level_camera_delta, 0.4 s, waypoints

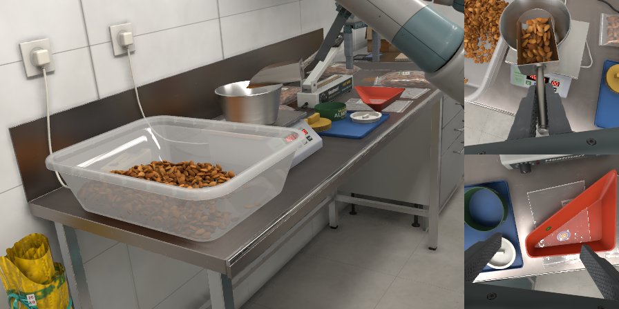R 416 339 1800, 0 100 0, 79 0 62, 128. L 207 226 1348, -51 85 12, 23 0 97, 14. Base. Camera 508, -3 33 94, 99 10 0

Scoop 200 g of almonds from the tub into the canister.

R502499500500500500500 L464463509494500475486 B500500500
